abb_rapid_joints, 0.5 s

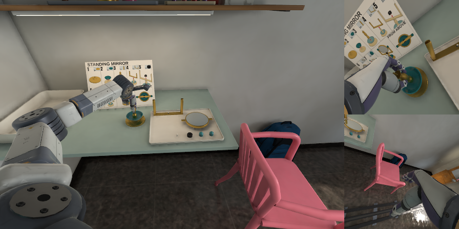R joints 80 73 -43 133 85 -95 46, 418 -269 304, 0 0 -100, 99 17 0, 96, tips 15 -12 123, 21 106 124, 4 106 125, -13 107 122, -28 104 102. L joints 51 72 -49 73 51 -65 49, 570 648 84, 0 0 -100, -69 -73 0, 16, tips 15 -31 124, 25 -61 125, 6 -61 125, -10 -41 58, -21 -41 53. Torso joints 642. Base. Head 36 36. Camera 120 52 569, 65 47 -59, 59 -81 0
T_ROB_R: MoveAbsJ [80.3,72.6,-43.4,132.5,85.2,-94.7,46.5], vmax, fine, tool0;
T_ROB_R: g_MoveTo 96.0;
T_ROB_R: Set_thumb [14.9,-12.1,123.1];
T_ROB_R: Set_index [21.1,105.7,124.2];
T_ROB_R: Set_middle [4.0,106.3,125.3];
T_ROB_R: Set_ring [-12.5,106.7,121.6];
T_ROB_R: Set_little [-28.1,104.4,102.2];
T_ROB_L: MoveAbsJ [51.3,72.3,-48.5,73.2,51.1,-64.9,49.3], vmax, fine, tool0;
T_ROB_L: g_MoveTo 15.7;
T_ROB_L: Set_thumb [15.5,-30.7,123.8];
T_ROB_L: Set_index [25.0,-61.5,125.1];
T_ROB_L: Set_middle [5.6,-61.4,125.1];
T_ROB_L: Set_ring [-9.8,-40.7,57.8];
T_ROB_L: Set_little [-21.5,-40.6,52.6];
Set_torso [642.2];
Set_base [0.0,0.0,0.0];
Set_head [36.0,36.2];

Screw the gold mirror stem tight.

T_ROB_R: MoveAbsJ [80.3,72.8,-43.4,132.6,85.3,-94.6,46.4], vmax, fine, tool0;
T_ROB_R: Set_thumb [14.9,-12.0,123.1];
T_ROB_R: Set_index [21.1,105.6,124.3];
T_ROB_R: Set_ring [-12.6,106.7,121.6];
T_ROB_L: MoveAbsJ [48.0,75.3,-45.6,68.1,75.0,-52.2,8.2], vmax, fine, tool0;
T_ROB_L: g_MoveTo 0.7;
T_ROB_L: Set_thumb [18.2,-58.8,112.0];
T_ROB_L: Set_index [21.6,-45.7,119.1];
T_ROB_L: Set_middle [5.2,-46.2,118.0];
T_ROB_L: Set_ring [-10.7,-42.4,55.9];
T_ROB_L: Set_little [-21.5,-41.6,50.6];
Set_base [0.1,-0.2,0.0];
Set_head [35.9,36.2];
